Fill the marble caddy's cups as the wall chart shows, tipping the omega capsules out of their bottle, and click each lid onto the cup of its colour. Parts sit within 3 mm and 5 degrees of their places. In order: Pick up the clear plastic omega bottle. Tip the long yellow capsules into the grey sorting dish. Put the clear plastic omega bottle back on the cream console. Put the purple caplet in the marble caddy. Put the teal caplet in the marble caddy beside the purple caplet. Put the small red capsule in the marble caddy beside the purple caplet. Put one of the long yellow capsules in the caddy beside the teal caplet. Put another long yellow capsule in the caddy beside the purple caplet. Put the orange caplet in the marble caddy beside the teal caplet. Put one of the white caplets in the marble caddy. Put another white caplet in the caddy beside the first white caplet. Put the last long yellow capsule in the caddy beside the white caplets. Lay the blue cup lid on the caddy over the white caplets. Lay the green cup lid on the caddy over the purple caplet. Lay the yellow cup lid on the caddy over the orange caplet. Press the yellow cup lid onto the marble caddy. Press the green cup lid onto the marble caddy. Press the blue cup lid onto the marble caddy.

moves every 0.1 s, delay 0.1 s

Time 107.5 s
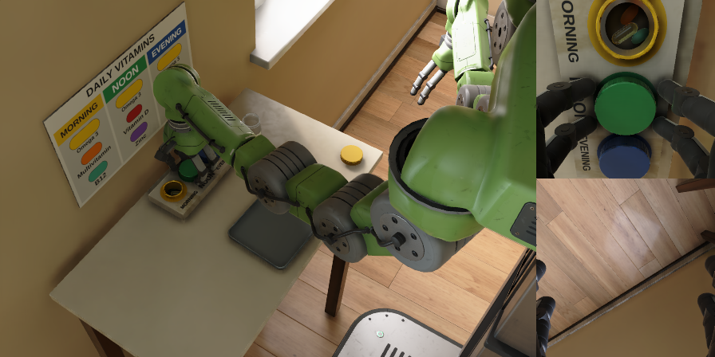C553 R613787545500600500407500462126t518426647i518574647m482574647r482426647e607726468 L458775470500600500416500555052t519535646i518466646m482466646r482534647e508707412

hold
hold
L503494498
L507489496
L519487493
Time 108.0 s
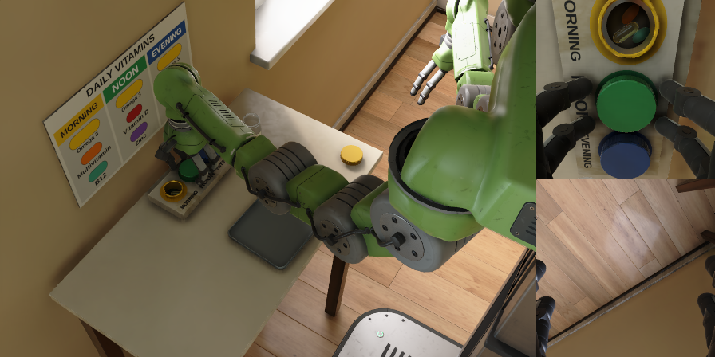C553 R613787545500600500407500462126t518426647i518574647m482574647r482426647e607726468 L459773470500600500417500555054t519535646i518465646m482465646r482535646e510708411

L532488490
L545492486
L554495484
L560499484
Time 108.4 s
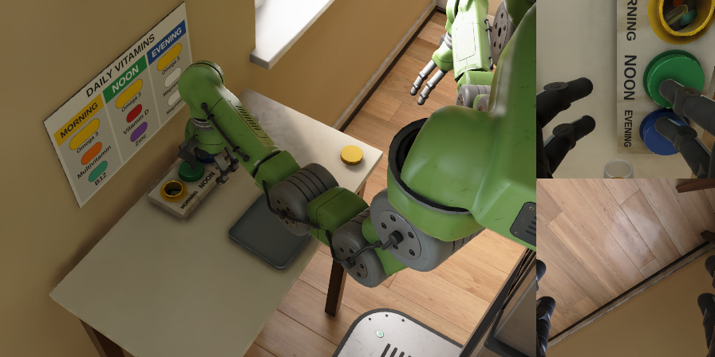C553 R613787545500600500407500462126t518426647i518574647m482574647r482426647e607726468 L473769466499600500416499555054t519535646i518465646m482465646r482535646e518714406

L561501486
L562502491
L563502497
L562501505
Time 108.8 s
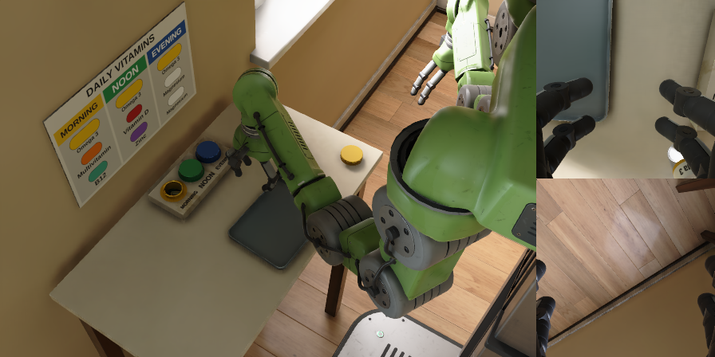C553 R613786545500600500407500462126t518426647i518574647m482574647r482426647e607726468 L501769462499600501416499555054t519535646i518465646m482465646r482535646e536724394

L561501512
L559501520
L557501526
L554501530
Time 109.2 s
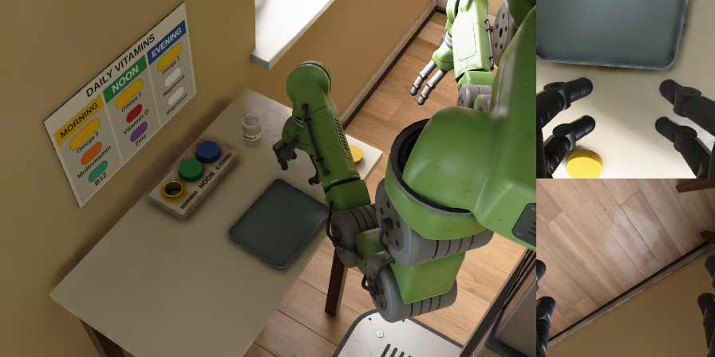C553 R613786545500600500407500462126t518426647i518574647m482574647r482426647e607726468 L526770470499600500416499555054t519535646i518465646m482465646r482535646e544725397

L552502532
L546503529
L539504525
L528507517
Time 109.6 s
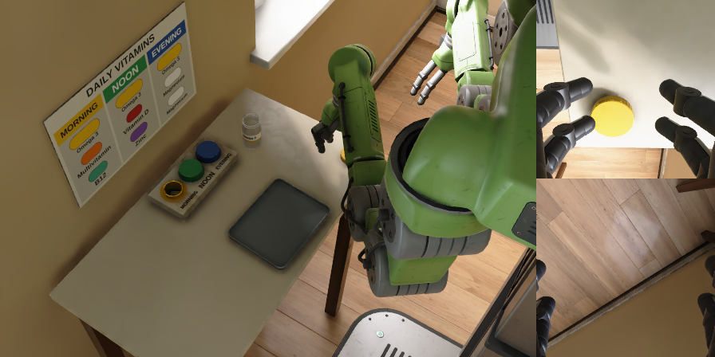C553 R613787545500600500407500462126t518426647i518574647m482574647r482426647e607726468 L545771483499600499416500555054t519535646i518465646m482465646r482535646e550722407

L517508510
L508506504
hold
hold
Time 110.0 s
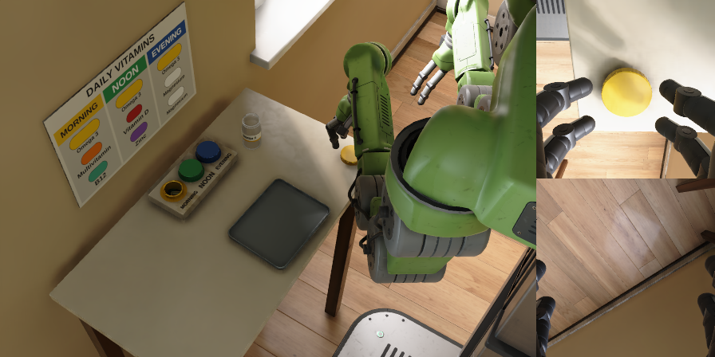C553 R613786545500600500407500462126t518426647i518574647m482574647r482426647e607726468 L550774486500600500416500555054t519535646i518465646m482465646r482535646e551722409

hold
hold
L500507499
L500514499500499500500
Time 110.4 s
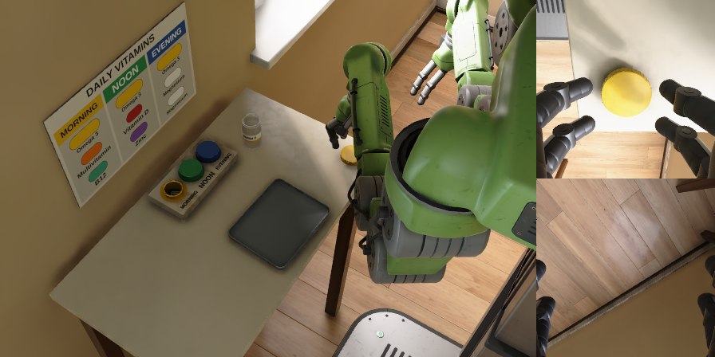C553 R613787545500600500407500462126t518426647i518574647m482574647r482426647e607726468 L550775486500600500416500555054t519535646i518465646m482465646r482535646e551723409

L500516499
L500512499
L500507499
hold
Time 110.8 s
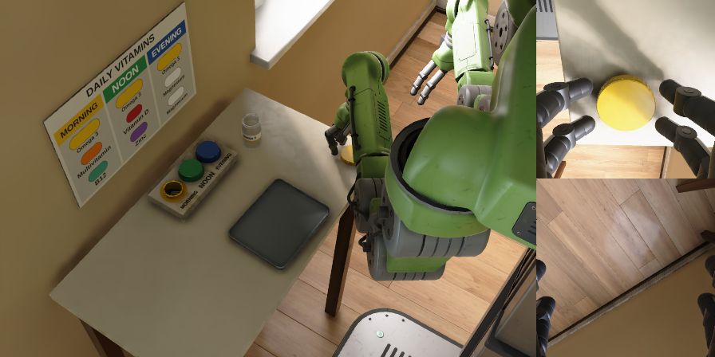C553 R613787545500600500407500462126t518426647i518574647m482574647r482426647e607726468 L550781486500600500416500554054t519535646i518465646m482465646r482535646e551724409

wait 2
Lt500496500i500505500m500504500r500495500
hold
Lt500496500r500495500
Lt500496500i500505500m500504500r500495500
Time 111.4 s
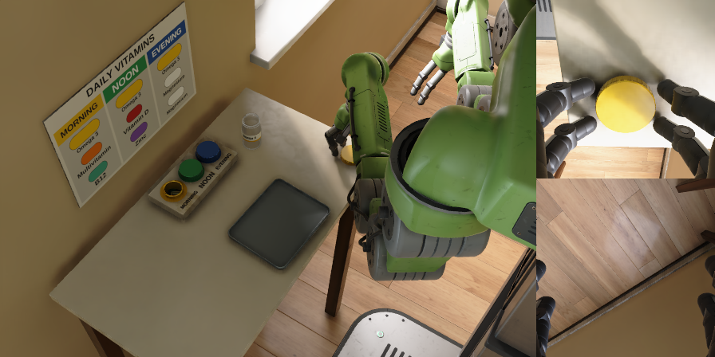C553 R613787545500600500407500462126t518426647i518574647m482574647r482426647e607726468 L549781486500600500416500554047t519532646i518469646m482468646r482532647e551724409

Lt500496500i500505500m500504500r500495500
Lt500496500i500505500r500495500
Lt500496500i500505500m500504500r500495500
Lt500496500i500499500m500504500r500501500
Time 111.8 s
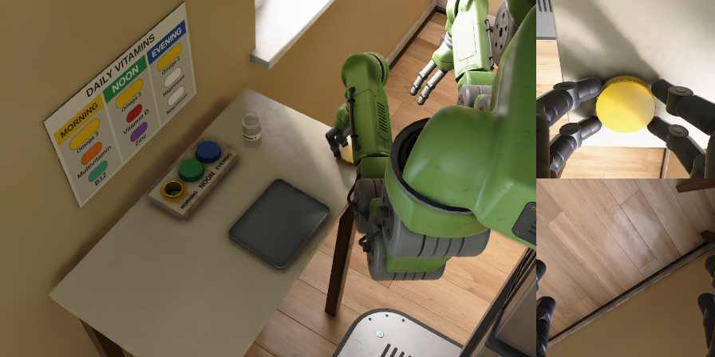C553 R613787545500600500407500462126t518426647i518574647m482574647r482426647e607726468 L549781486500600500416500554038t519527646i518473647m482472646r482527647e551724409

Lt500501501i500499500r500501500
Lt500498500i500506499r500494499
Lt500492498i500514497m500510498r500486497
Lt500488496i500517495m500514496r500482495
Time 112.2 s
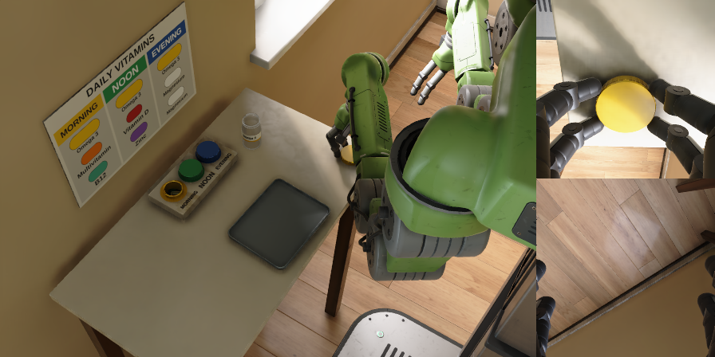C553 R613787545500600500407500462126t518426647i518574647m482574647r482426647e607726468 L549781486500600500416500554037t519526647i518474647m482473646r482527647e551724409

Lt500492497i500513496m500512497r500487496
hold
Li500513496
Lr500487496
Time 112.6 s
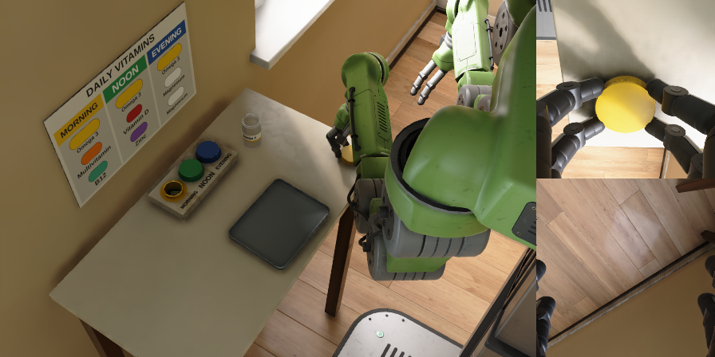C553 R613787545500600500407500462126t518426647i518574647m482574647r482426647e607726468 L549781486500600500416500554034t519524646i518475646m482475646r482525646e551724409

Lt499493498
L500497498
L499491498
L493485497
L484482494
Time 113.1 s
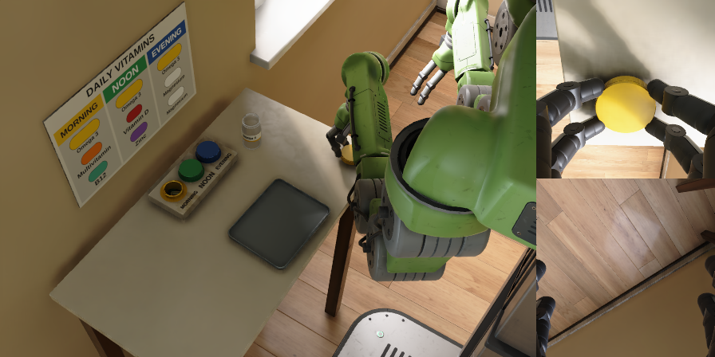C553 R613787545500600500407500462126t518426647i518574647m482574647r482426647e607726468 L549778486500600500416500554034t519524646i518475646m482475646r482525646e551723409

L471482490
L459486487
L449490485t500491498i500515496m500513496r500485496
L443494483t500490497i500516495m500515495r500483495
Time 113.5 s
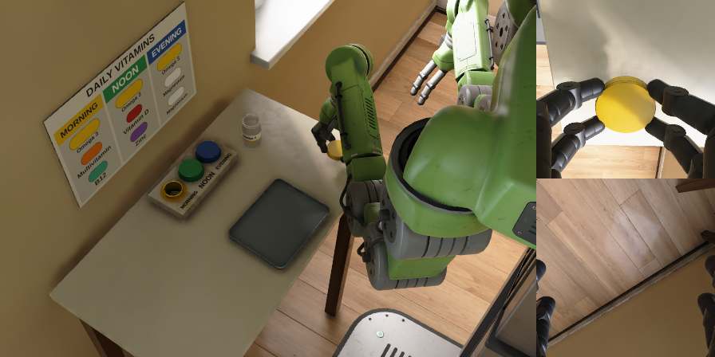C553 R613787545500600500407500462126t518426647i518574647m482574647r482426647e607726468 L538772483500600500416500554034t519524646i518475646m482475646r482525646e547723407

L440495482
L440497481t500489497i500518495m500516495r500482495
L439497481r500482494
L439497481
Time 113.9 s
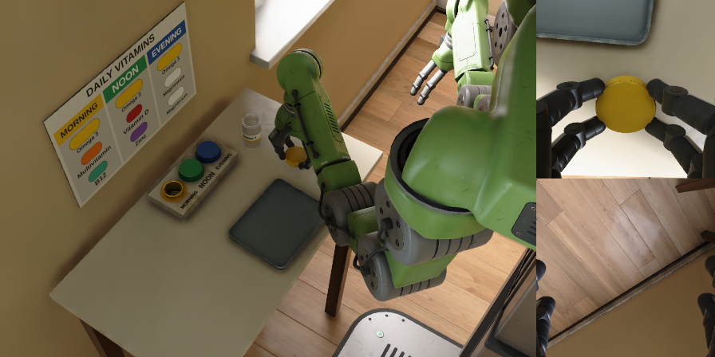C553 R613787545500600500407500462126t518426647i518574647m482574647r482426647e607726468 L510771474501600500416501554033t519524646i518475646m482475646r482525646e535722403

L439496482
L440496482
L440497482
L440497482
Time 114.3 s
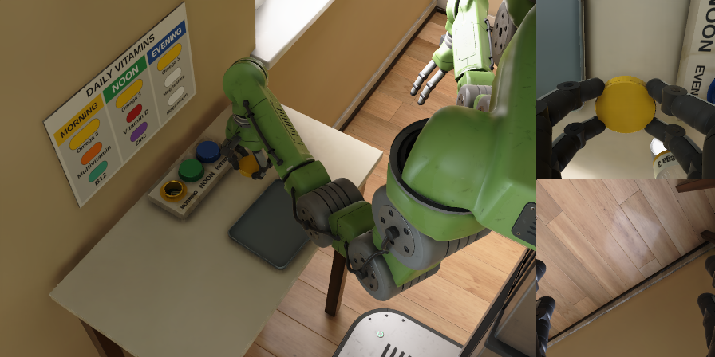C553 R613787545500600500407500462126t518426647i518574647m482574647r482426647e607726468 L485769467501600500416501554033t519524646i518475646m482475646r482525646e524718403

L441497482
L444497483
L451499484
L460501487
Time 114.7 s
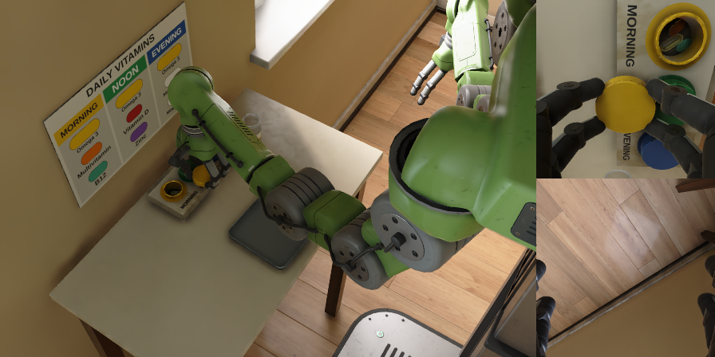C553 R613787545500600500407500462126t518426647i518574647m482574647r482426647e607726468 L463769461501600500416501554033t519524646i518475646m482475646r482525646e514714404

L471504490
L482506494
L492506496
hold
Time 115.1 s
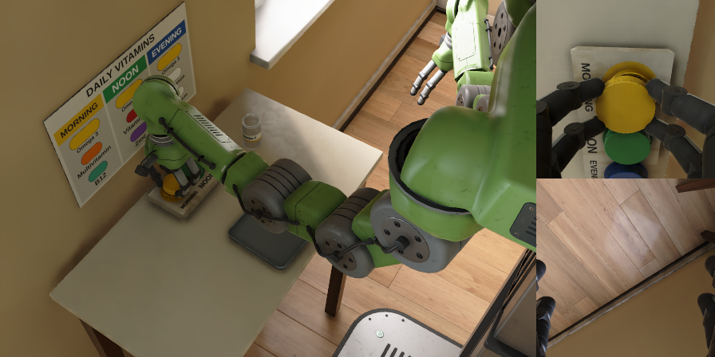C553 R613787545500600500407500462126t518426647i518574647m482574647r482426647e607726468 L449771457501600500416501554033t519524646i518475646m482475646r482525646e506710405

hold
hold
L500500499
L500501499501501500500
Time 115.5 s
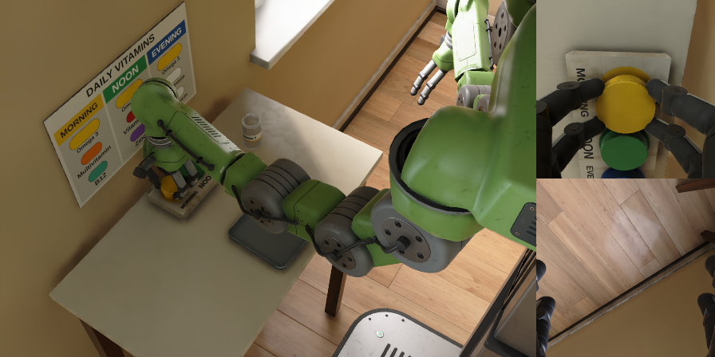C553 R613787545500600500407500462126t518426647i518574647m482574647r482426647e607726468 L449771457500600500416500554033t519524646i518475646m482475646r482525646e506710405

L500502499
L501503499
L501503499
L501503498500500501500
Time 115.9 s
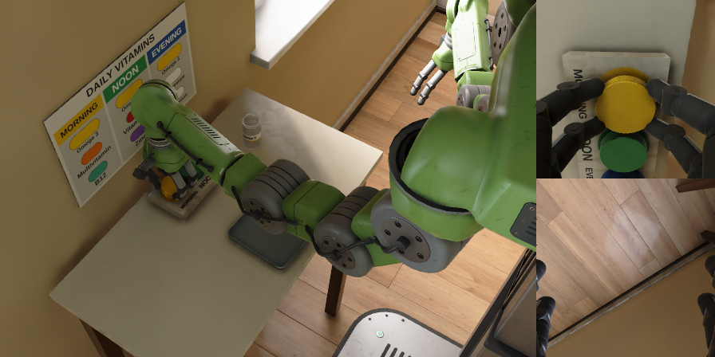C553 R613787545500600500407500462126t518426647i518574647m482574647r482426647e607726468 L449773457500600500416500555033t519524646i518475646m482475646r482525646e506710404

L500504498
L500505499
L500503499
hold
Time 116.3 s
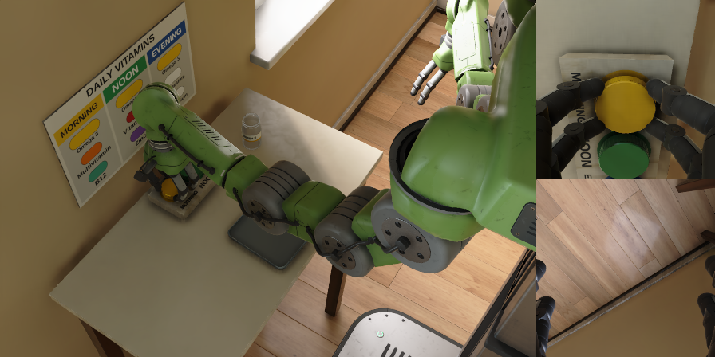C553 R613786545500600500407500462126t518426647i518574647m482574647r482426647e607726468 L449774457499600500416499555033t519523646i518475646m482475646r482524646e506711404

Lt499490496i501518494m501516495r501483495
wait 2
Lt500495499i501509498m501508498r501491498
Lt500500501i500500501m500501500r500499500
Lt500501500i500499500m500499500r500501500
